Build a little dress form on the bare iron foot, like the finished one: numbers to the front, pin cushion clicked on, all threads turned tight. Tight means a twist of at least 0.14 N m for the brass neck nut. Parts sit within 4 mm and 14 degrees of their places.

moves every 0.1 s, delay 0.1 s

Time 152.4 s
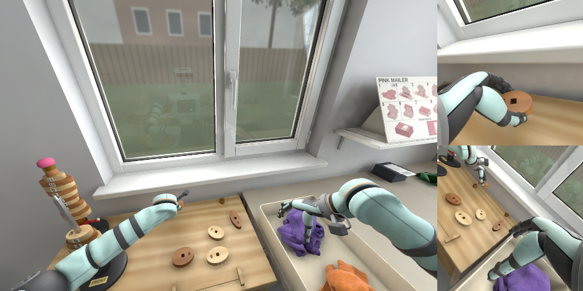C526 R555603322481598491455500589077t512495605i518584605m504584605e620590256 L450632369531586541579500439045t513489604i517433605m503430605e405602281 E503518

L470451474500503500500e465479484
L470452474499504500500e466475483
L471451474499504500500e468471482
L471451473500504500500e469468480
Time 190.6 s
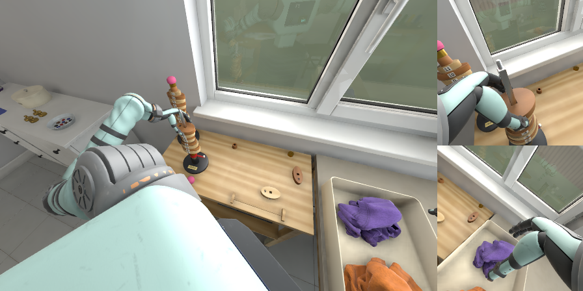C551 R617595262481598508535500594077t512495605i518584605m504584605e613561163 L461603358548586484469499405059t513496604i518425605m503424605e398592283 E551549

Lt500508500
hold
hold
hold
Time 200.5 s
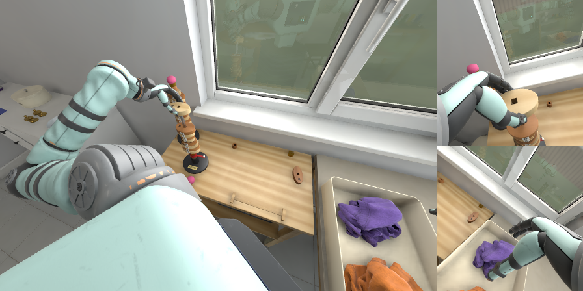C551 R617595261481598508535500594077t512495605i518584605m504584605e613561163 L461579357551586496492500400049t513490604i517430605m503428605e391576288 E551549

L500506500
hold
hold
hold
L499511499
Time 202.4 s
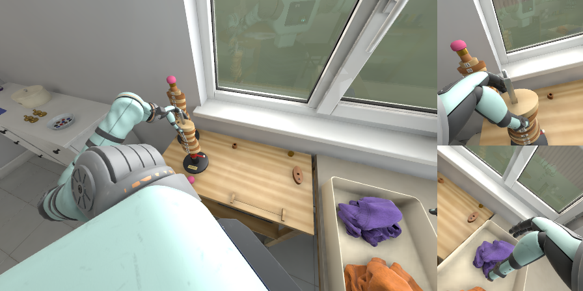C551 R617595261481598508535500594077t512495605i518584605m504584605e613561163 L461598357551586496492500400065t513498605i518422606m503421605e398592280 E551549

Lt500501500
hold
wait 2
L495486500
L491472500500502501500t500498500i500502500m500503500
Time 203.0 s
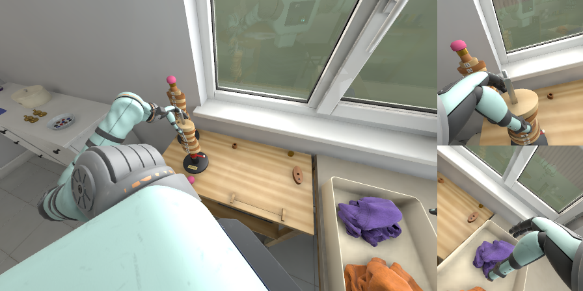C551 R617595261481598508535500594077t512495605i518584605m504584605e613561163 L460598357551586496492500400072t512503605i518419605m503418605e398592280 E551549

L498463501501506503500t500496500i500504500m500505500
L512463501501510505500t500496500i500504500e489467530
L532485500501512506500t500496500i500504500m500504500e499480537
L548511498502514507500t500498500i501500500m501500500e509493540
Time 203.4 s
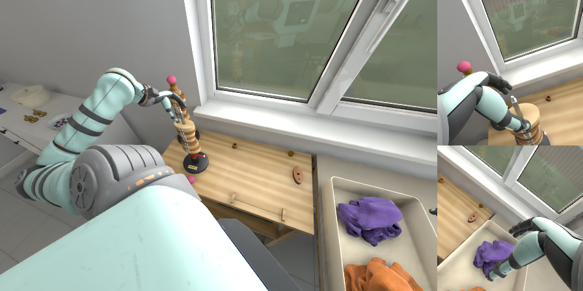C551 R617595261481598508535500594077t512495605i518584605m504584605e614561163 L463584358545589492481501402064t513499605i518423605m503423605e392579288 E551549

L553526497502516508500t500495500i500503500m500502500e514503540
L552532495503517508500t500499500i500502500
L548537492504517507500t500496500i500503500m500502500
L545540490504518507500t501488500i500508500m500505500
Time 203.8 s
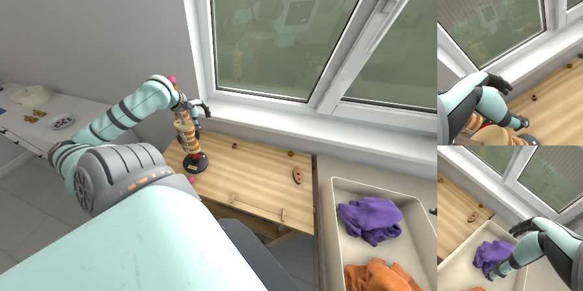C551 R617595261481598507535500594077t512495605i518584605m504584605e613561163 L485597356531594486458500409058t513496605i518425605m503425605e397578306 E551549

L543541488505519508500t500500499i500499500m500501500e527518528
L542542487506520508500t500503500i500498500m500499500e530524524
L542543487507520507500
L543542486507520506500
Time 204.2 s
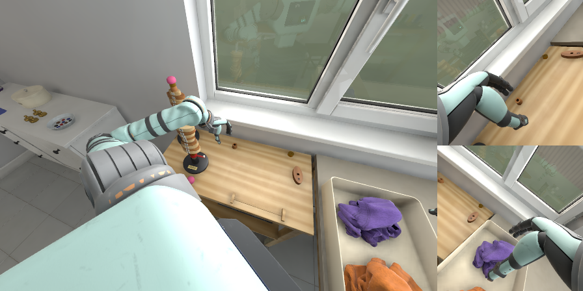C551 R617595261481598507535500594077t512495605i518584605m504584605e613561163 L503616352515598487434500425055t513494605i518426606m503426605e409585318 E551549

L545540485508520506500t500501500
L547538484508520506500e544532510
L549535484508520505500
L551532485509520504500
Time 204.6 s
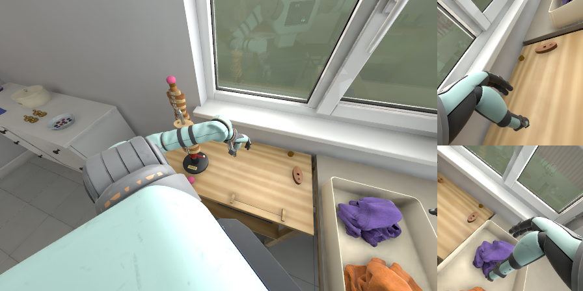C551 R617595261481598507535500594077t512495605i518584605m504584605e613561163 L522634346502600495415499447058t513496605i518426606m503425605e426598325 E551549

L554529485509520503500
L556525486509519502500
L557522486509518501500
L558520486509518501500
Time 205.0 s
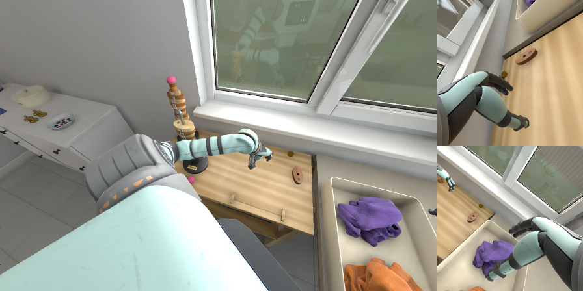C551 R617595261481598507535500594077t512495605i518584605m504584605e613561163 L545647341497600509404500474058t513496605i518426606m503425605e448607328 E551549

L559517487508517501500
L559515488507515500500
L559514488507514499500
L557512488506512499500
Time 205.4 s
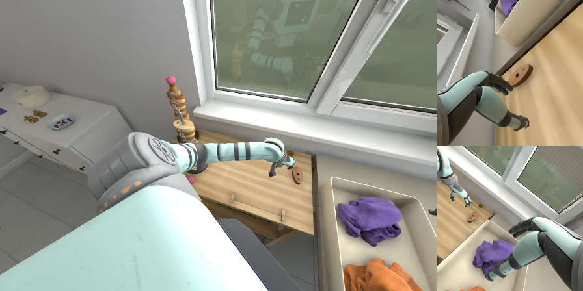C551 R617595261481598507535500594077t512495605i518584605m504584605e613561163 L571655337499598521400499497058t513496605i518426606m503425605e472609328 E551549

L547508490504508499500
L535505492502504499500
L519502495
hold
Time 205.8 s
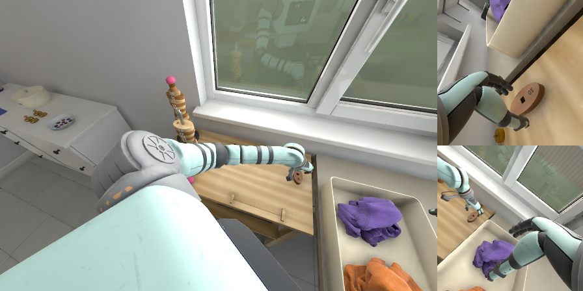C551 R616595261481598508535500594077t512495605i518584605m504584605e612561163 L589659334501597525400499506058t513496605i518426606m503425605e491607324 E551549

hold
L499498499
L500499499
L500504498t500496500i500502500m500502500
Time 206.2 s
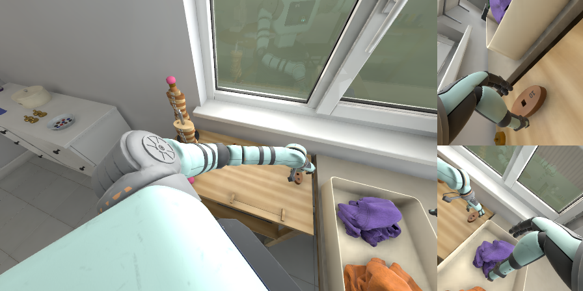C551 R617595261481598508535500594077t512495605i518584605m504584605e613561163 L590659334501597526400500506058t513496605i518426606m503425605e493606323 E551549

L500509498t500499500
L500511499t500497500
L499511499t500491500i500506500m500504500
L498509500t500496500i500504500m500504500
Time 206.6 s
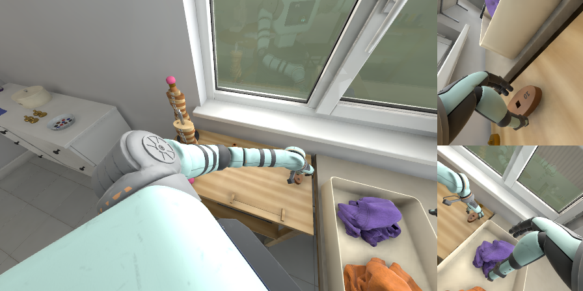C551 R616595261481598508535500594077t512495605i518584605m504584605e613561163 L590664333501597526400500506051t513492605i518429606m503428605e494607322 E551549

L499505500t500495500i500504500
L499501499t500501500i500501500m500502500
hold
Li500499500
